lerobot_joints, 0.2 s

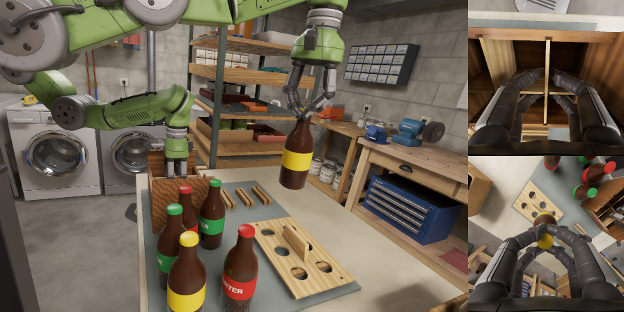R joints -9 67 36 11 116 152 -21, 679 -101 362, 0 -1 -100, -84 55 0, 0, tips 20 -4 146, 18 7 146, -18 4 145, -18 -7 145. L joints -13 -35 71 73 56 -143 -7, 404 121 78, -1 0 -100, -24 97 0, 0, tips 19 8 146, 18 -7 146, -18 -8 146, -18 8 146. Torso joints 827. Base. Camera 463 -568 431, 16 93 -34, 99 -13 11
{"right_j1.pos": -9.5, "right_j2.pos": 67.3, "right_j3.pos": 36.1, "right_j4.pos": 11.1, "right_j5.pos": 115.8, "right_j6.pos": 152.4, "right_j7.pos": -21.4, "right_grip.pos": 0, "right_thumb_x.pos": 19.7, "right_thumb_y.pos": -3.6, "right_thumb_z.pos": 146.2, "right_index_x.pos": 18.4, "right_index_y.pos": 6.8, "right_index_z.pos": 145.8, "right_middle_x.pos": -18.4, "right_middle_y.pos": 4.4, "right_middle_z.pos": 145.1, "right_ring_x.pos": -18.4, "right_ring_y.pos": -7.2, "right_ring_z.pos": 145.1, "left_j1.pos": -13.3, "left_j2.pos": -34.9, "left_j3.pos": 71.5, "left_j4.pos": 73.0, "left_j5.pos": 56.0, "left_j6.pos": -142.5, "left_j7.pos": -6.6, "left_grip.pos": 0, "left_thumb_x.pos": 18.7, "left_thumb_y.pos": 8.5, "left_thumb_z.pos": 146.0, "left_index_x.pos": 18.4, "left_index_y.pos": -7.4, "left_index_z.pos": 146.5, "left_middle_x.pos": -18.4, "left_middle_y.pos": -7.7, "left_middle_z.pos": 146.1, "left_ring_x.pos": -18.4, "left_ring_y.pos": 8.3, "left_ring_z.pos": 146.3, "t1.pos": 827.4, "forward.pos": 0.0, "left.pos": 0.0, "turn_left.pos": 0.0}

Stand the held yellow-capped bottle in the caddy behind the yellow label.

{"right_j1.pos": -13.3, "right_j2.pos": 58.1, "right_j3.pos": 46.4, "right_j4.pos": 10.4, "right_j5.pos": 111.7, "right_j6.pos": 156.3, "right_j7.pos": -18.2, "right_grip.pos": 0, "right_thumb_x.pos": 17.9, "right_thumb_y.pos": 12.0, "right_thumb_z.pos": 138.2, "right_index_x.pos": 18.4, "right_index_y.pos": -13.9, "right_index_z.pos": 134.5, "right_middle_x.pos": -18.4, "right_middle_y.pos": -14.4, "right_middle_z.pos": 134.1, "right_ring_x.pos": -18.4, "right_ring_y.pos": 11.7, "right_ring_z.pos": 134.9, "left_j1.pos": -13.3, "left_j2.pos": -35.6, "left_j3.pos": 73.5, "left_j4.pos": 72.3, "left_j5.pos": 57.2, "left_j6.pos": -144.0, "left_j7.pos": -5.5, "left_grip.pos": 1, "left_thumb_x.pos": 18.7, "left_thumb_y.pos": 9.5, "left_thumb_z.pos": 146.0, "left_index_x.pos": 18.4, "left_index_y.pos": -9.4, "left_index_z.pos": 146.4, "left_middle_x.pos": -18.4, "left_middle_y.pos": -9.7, "left_middle_z.pos": 146.1, "left_ring_x.pos": -18.4, "left_ring_y.pos": 9.3, "left_ring_z.pos": 146.3, "t1.pos": 827.6, "forward.pos": 0.1, "left.pos": 0.0, "turn_left.pos": 0.0}
